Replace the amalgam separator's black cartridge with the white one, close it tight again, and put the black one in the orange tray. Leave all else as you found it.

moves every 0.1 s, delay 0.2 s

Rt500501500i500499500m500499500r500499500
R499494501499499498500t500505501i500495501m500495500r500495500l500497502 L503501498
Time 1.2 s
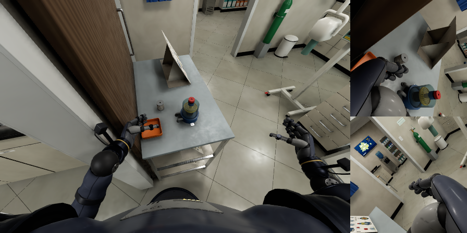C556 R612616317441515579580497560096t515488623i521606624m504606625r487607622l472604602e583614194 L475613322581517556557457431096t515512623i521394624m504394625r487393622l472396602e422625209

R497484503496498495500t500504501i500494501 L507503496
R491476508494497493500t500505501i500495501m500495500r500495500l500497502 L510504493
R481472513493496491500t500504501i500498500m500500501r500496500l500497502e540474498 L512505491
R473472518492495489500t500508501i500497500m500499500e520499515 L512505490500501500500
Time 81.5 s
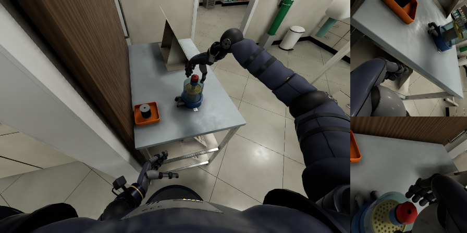C556 R526600378500600502420499560060t515509624i521584625m504584625r487585622l472586609e599571308 L497629283593517533537457418096t515512623i521394624m504394625r487393622l472396602e417607181

R498500500t500512500i500488500m500488500r500488500l500488500
R498500500500502500500t500511500i500488500m500488500r500488500l500488500
R499500500500502500500t500510500i500490500m500490500r500494500l500495500
R500500500500503500500t500508500i500495500m500495500r500495500l500495500
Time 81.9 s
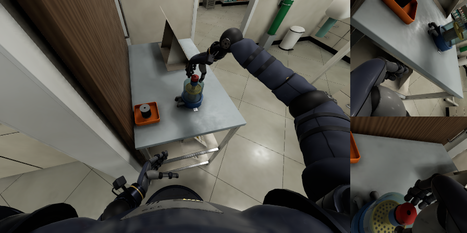C556 R525600378500600502421499561041t515519624i521574625m504575625r487575622l472576609e599571308 L497629283593517533537457418096t515512623i521394624m504394625r487393622l472396602e417607180

R500500500500508500500t500503499i500498499m500499499r500495500l500496500
R500501500500524499500t501514496i500493498m500497498
R500501501500540499500t503524492i499488496m500493497
R499500501500548500500t504527491i499486496m501492497
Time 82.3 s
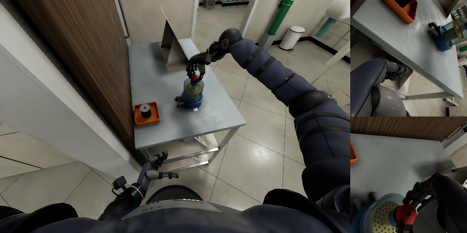C556 R525600378500600502423499564032t515522625i521569626m504569626r487568622l472569609e599571308 L497629283593517533537457418096t515512623i521394624m504394625r487393622l472396602e417607180

R499500502500550501500t504526492i499484496m501490498r500498500l500498500
R499500502500550500500
R499500502500550500500t505526492e466499516
R500500502500551500500
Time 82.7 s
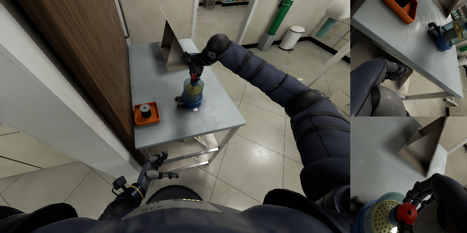C556 R525600378501600501480500598029t514525624i521569625m504569625r487564622l472566609e595572310 L497629283593517533537457418096t515512623i521394624m504394625r487393622l472396602e417607181

R501500502499550499500t508525492i498486496m500491497
R501500501499547499500t510524493i498487496
R501500501499544499500t512522494i498488497e463481513
R501501500499545500500t514521494i498489497m500491497e470453515
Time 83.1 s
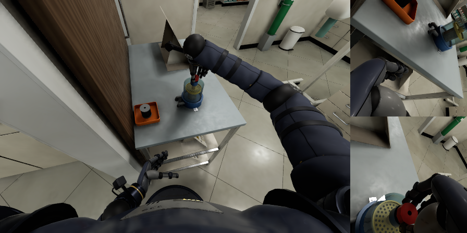C556 R525600379501600500550500587028t509525624i522567625m504569626r487563622l472565609e580572316 L497629283593517533537457418096t515512623i521394624m504394625r487393622l472396602e417607181

R502501499499548500500t513519495i498490497e467442513
R504500497499538500500t508517495m500489496e472458507
R504499495499519500500t501517495i499493498m500491497r501496499
Rt494511496m500491497r501494498
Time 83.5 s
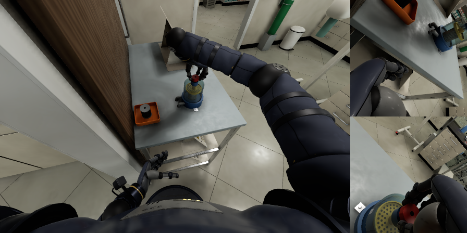C556 R525601380501600499593500538025t516527624i522564625m504572626r487564622l472565609e565556321 L497629283593517533537456418096t515512623i521394624m504394625r487393622l472396602e418607180

hold
Rt497512496m499492498r500496499
Rt499506498i499499499m500497499r500499500
Rt500501500i500501500m500501500r500501500e502496500
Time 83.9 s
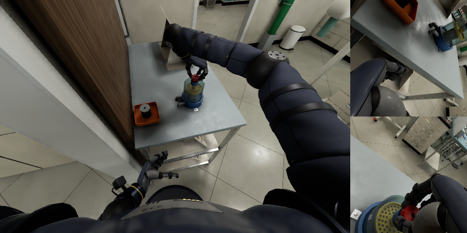C556 R526600380501600500597500522019t520530623i522560624m505570625r487563622l472565609e561551321 L497629283593517533537456418096t515512623i521394624m504394625r487393622l472396602e417607179

R501495492499499500500t500499500i500502500m500502500r500502500l500502500
R501489492t499498500i500503500m500503500r500503500l500504500e502485500 Le500500501
R502479493500497501500t498497500i499503500m500504500r500505500l500505500e509476498
R503470494502493502500t496492500i499509500m500508500r500513500l500512500e517468496
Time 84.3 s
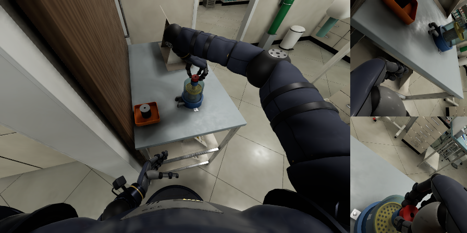C556 R526600380501600499597499523023t522529623i523563624m505572626r487565622l472565609e562550321 L497629283593517533537456418096t515512623i521394624m504394625r487393622l472396602e417607180

R508468493504488504500t495488501i499514501m499508500r500514500l501512500e528464494
R515471492505485505500t496489501m499504500l501510500e539462489
R522476489506485505500l500506500e546464483
R526479486506485505500t498497500e550475480
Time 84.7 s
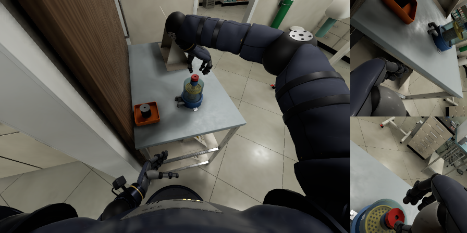C556 R527589378498600503595501532041t518520624i522573625m505579626r487577622l472577610e569538321 L497629283593517533537457418096t515512623i521394624m504394625r487393622l472396602e417607181

R528482484506484505500i500501500e553487477
R529485484506484505500
R530490484506484504500
R531494484506484505500e553511468
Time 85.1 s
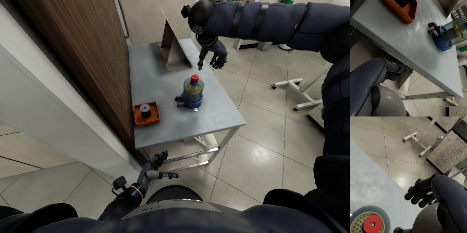C556 R536581374491599510586503550051t516514624i521579625m504580626r487581622l472583610e590527312 L497629283593517533537457418096t515512623i521394624m504394625r487393622l472396602e417607181

R532500483506484505500e552517464
R532505483507485505500
R525510487506487504500
R515514492504489503500
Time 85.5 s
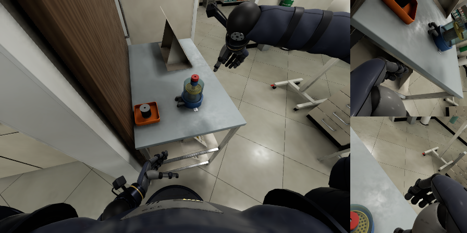C556 R550577366479596517570503572051t515514624i521580625m504580626r487581622l472583610e612530299 L497629283593517533537457418096t515512623i521394624m504394625r487393622l472396602e417607181

R506512497503493502500
R501506499
R499501500500500500500
hold
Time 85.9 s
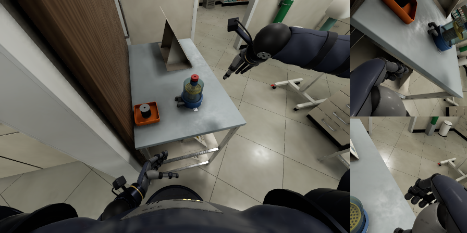C556 R557582362472594520557500582051t515514624i521580625m504580626r487581622l472583610e624537287 L497629283593517533537457418096t515512623i521394624m504394625r487393622l472396602e417607181

hold
hold
hold
hold
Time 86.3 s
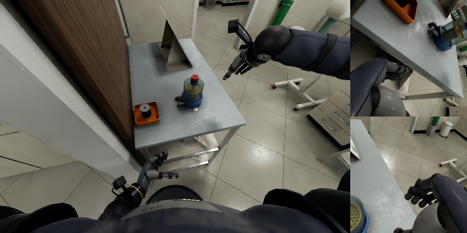C556 R557582362472594520557500582051t515514624i521580625m504580626r487581622l472583610e624537287 L497629283593517533537457418096t515512623i521394624m504394625r487393622l472396602e417607181

hold
hold
hold
hold
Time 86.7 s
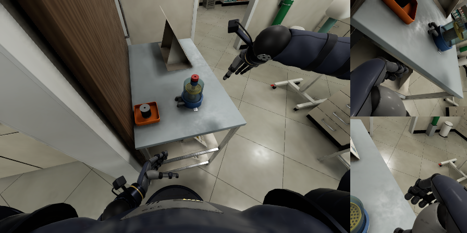C556 R557582362472594520557500582051t515514624i521580625m504580626r487581622l472583610e624537287 L497629283593517533537457418096t515512623i521394624m504394625r487393622l472396602e417607180

hold
hold
hold
hold
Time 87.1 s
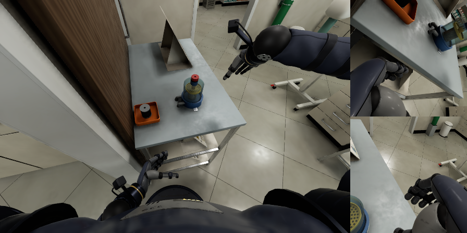C556 R557582362472594520557500582051t515514624i521580625m504580626r487581622l472583610e624537287 L497629283593517533537457418096t515512623i521394624m504394625r487393622l472396602e417607180

done
